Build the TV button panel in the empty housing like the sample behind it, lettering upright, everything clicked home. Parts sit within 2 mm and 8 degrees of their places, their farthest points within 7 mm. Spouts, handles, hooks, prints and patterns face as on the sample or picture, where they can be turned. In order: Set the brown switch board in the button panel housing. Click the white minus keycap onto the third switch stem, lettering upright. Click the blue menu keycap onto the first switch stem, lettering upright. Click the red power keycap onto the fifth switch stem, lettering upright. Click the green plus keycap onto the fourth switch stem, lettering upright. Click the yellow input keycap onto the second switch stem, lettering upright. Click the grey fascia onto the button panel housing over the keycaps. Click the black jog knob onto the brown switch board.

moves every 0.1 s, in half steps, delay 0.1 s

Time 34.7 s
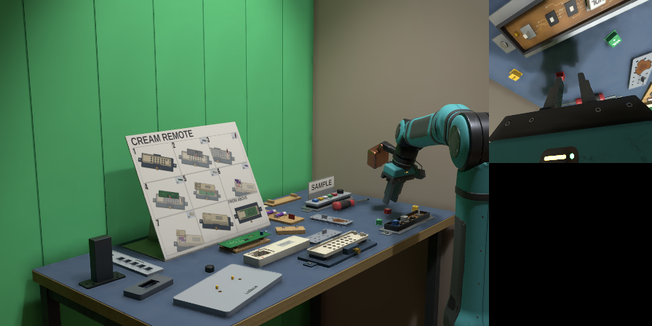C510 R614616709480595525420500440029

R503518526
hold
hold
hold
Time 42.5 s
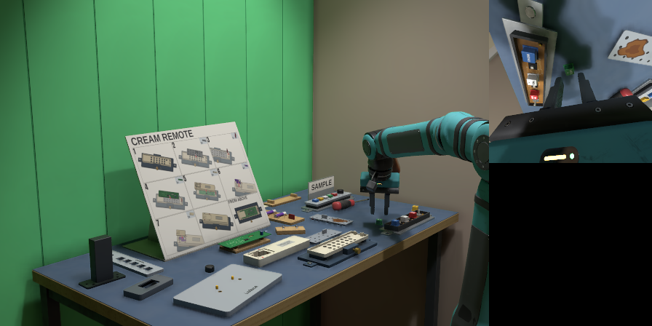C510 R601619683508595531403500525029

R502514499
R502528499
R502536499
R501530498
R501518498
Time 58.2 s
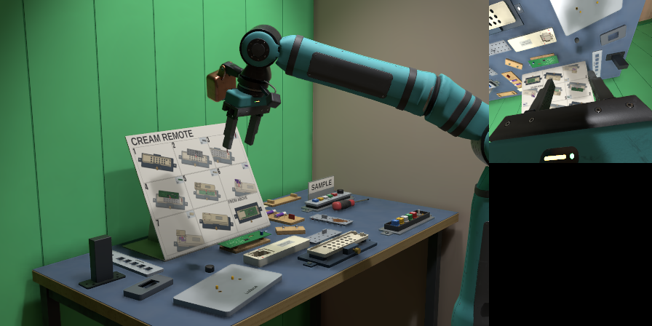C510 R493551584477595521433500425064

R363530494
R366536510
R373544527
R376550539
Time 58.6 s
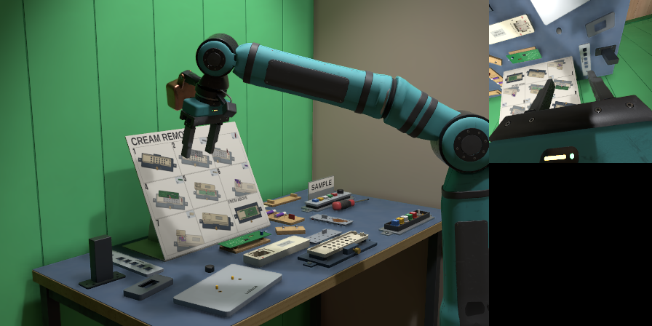C510 R468557584477595521433500425064

R380554546
R381554550
R383556551
R388562552
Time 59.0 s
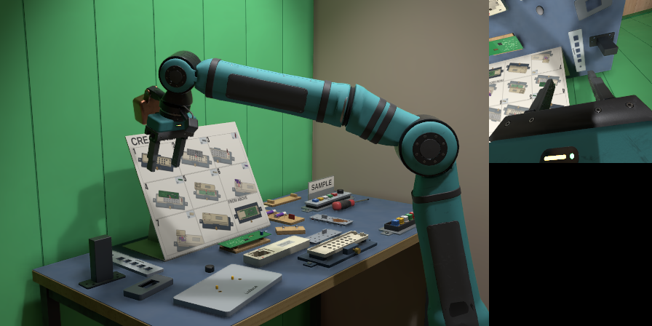C510 R447567591477595521433500425064

R399578547
R413596539
R436614530
R452624522
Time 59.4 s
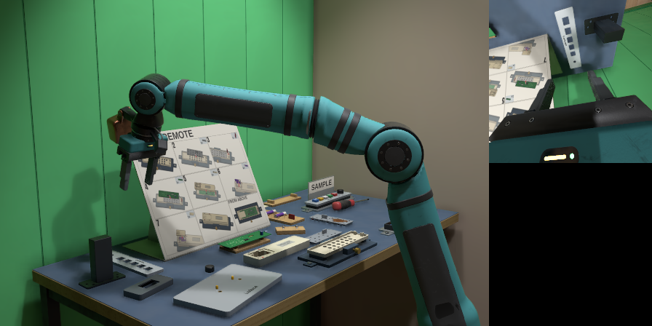C510 R431582598477595521433500425064

R469632515
R478636510
R488634508
R495624504
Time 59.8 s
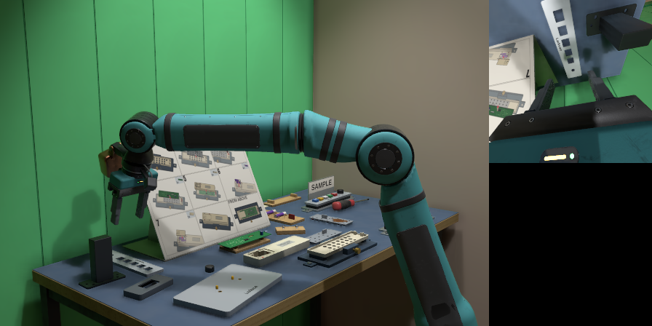C510 R426602601476595521433500425064

R499604502
R502578499
R502544501
hold
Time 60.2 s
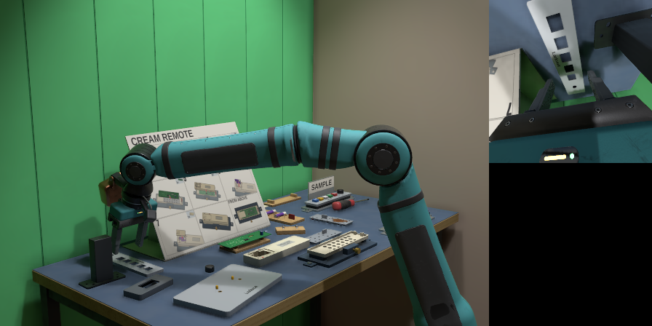C510 R426620601476595521433500425064

R502502501
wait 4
R504496501
hold
hold
R502512499
R502526499
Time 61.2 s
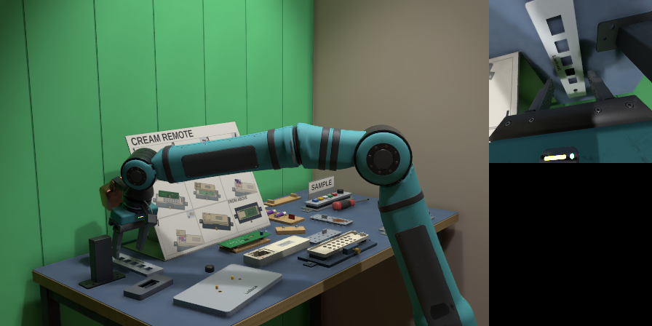C510 R426620601476595521433500425064

R502534499
R504530501
R504518501
hold
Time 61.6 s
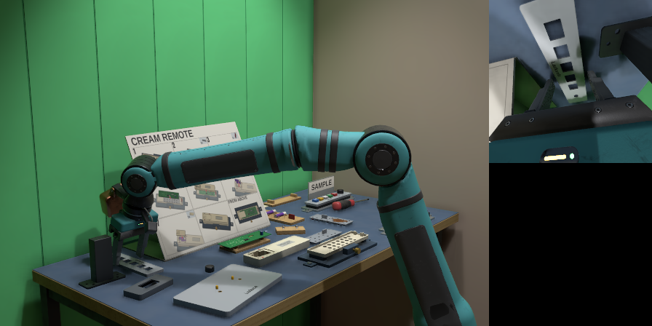C510 R426625601476595521433500425064

hold
R502496499500500500460
R502496499500500500460
R502496499500500500460
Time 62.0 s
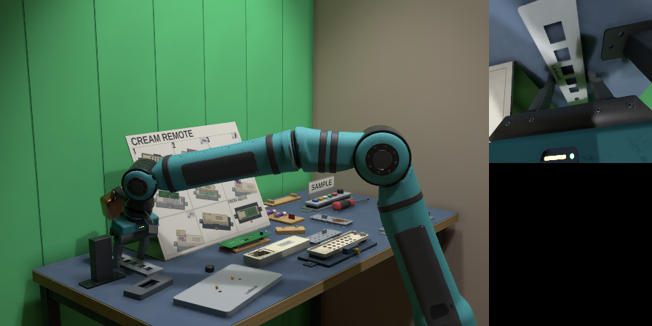C510 R426627601476595521433500425058

R502498501500500500490
R502494501500500500490
R504478499500500500490
R510458491
R533442470
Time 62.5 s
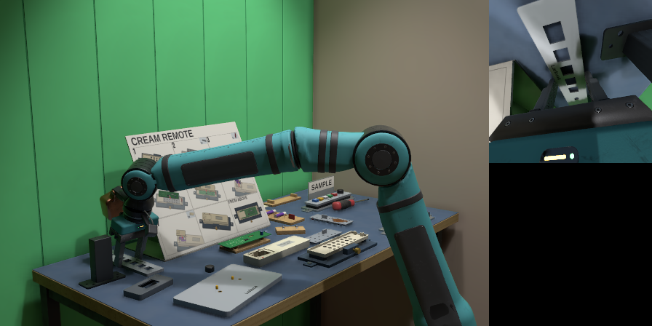C510 R426625601476595521433500425053

R557436445
R580438424
R594446413
R605456423
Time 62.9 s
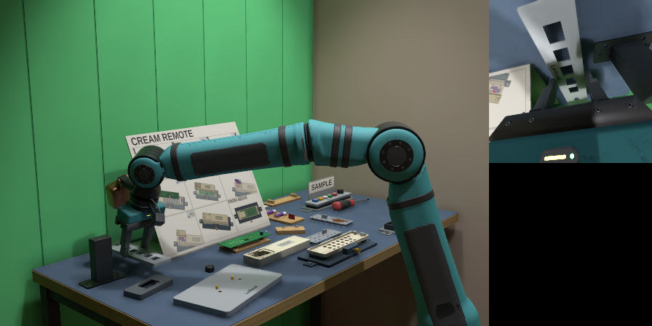C510 R435616592476595521433500425053

R619466442
R629472472
R637478501
R637484524500508500500
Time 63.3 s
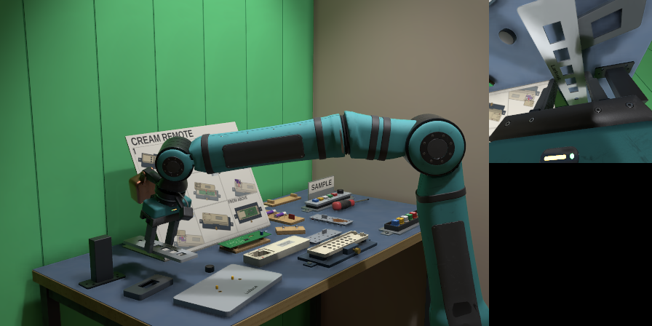C510 R451611583476595521433500425053

R635490539500518500500
R632492548500526500500
R629494553499530498500
R629494560499534498500
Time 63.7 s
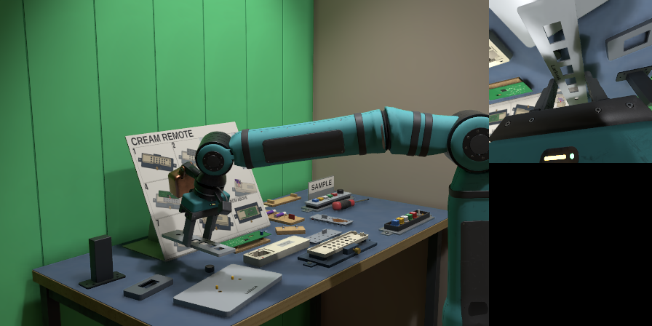C510 R476609589478595523427499432053

R628496564499534498500
R627498566502536499500
R625498569502534499500
R624498571502536499500
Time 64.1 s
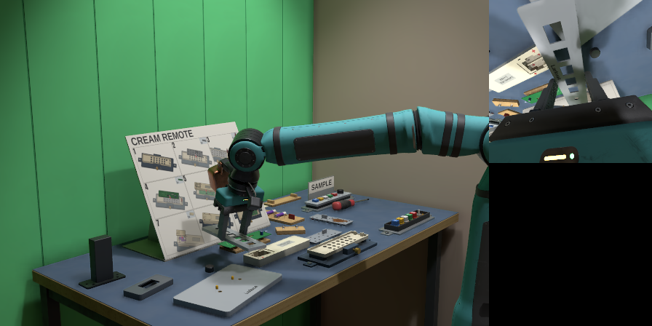C510 R494609598482595526416499446053

R624498573502534499500
R622500574501536498500
R622500574501534498500
R621500576499536498500
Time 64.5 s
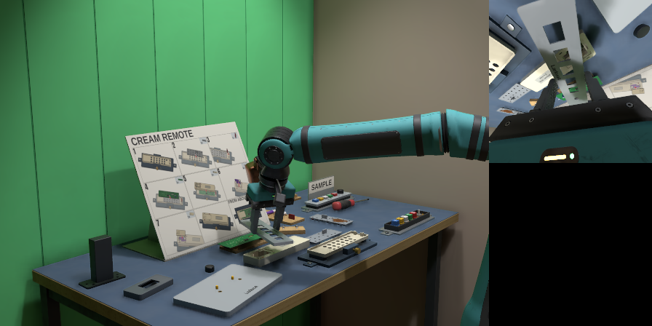C510 R517609611489595530406499466053

R621500576500534500500
R620500579502536499500
R618502579502534499500
R618502579501536498500
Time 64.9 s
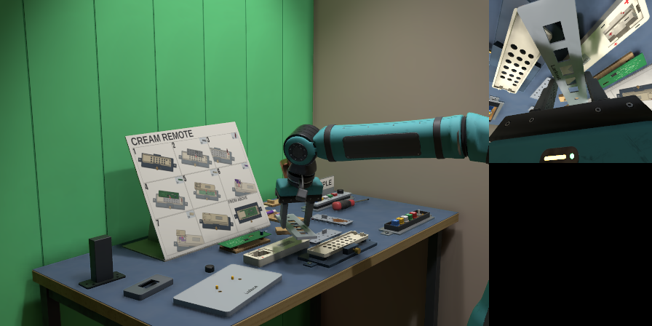C510 R534609622494595531402499482053

R618502579501534498500
R618502579501536498500
R618502581502534499500
R618500581502536499500
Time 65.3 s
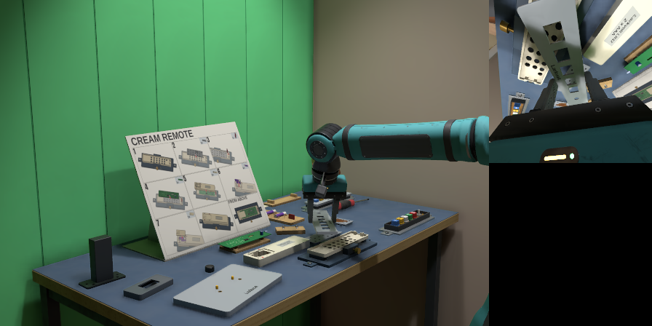C510 R554610635500595531400500502053

R620500581502536499500
R620502581501536498500
R620502581501534498500
R618502581501534498500
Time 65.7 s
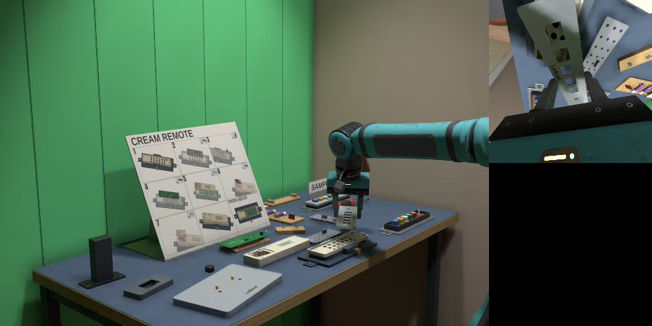C510 R573611648506595531403499522053

R618500581501534498500
R618500581501536498500
R620500581501536498500
R620502581501536498500
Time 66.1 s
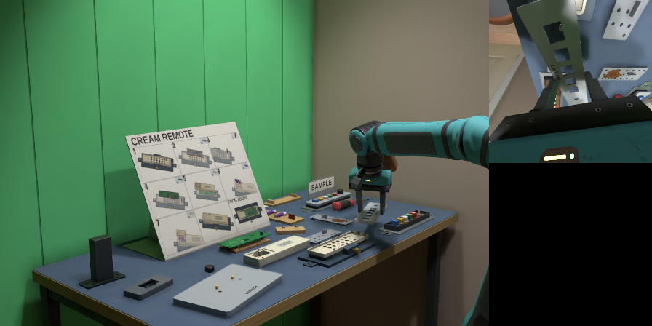C510 R592612661512595529409499541053

R620504581501534498500
R615506578501532498500
R605512572502530499500
R582520556500524500500
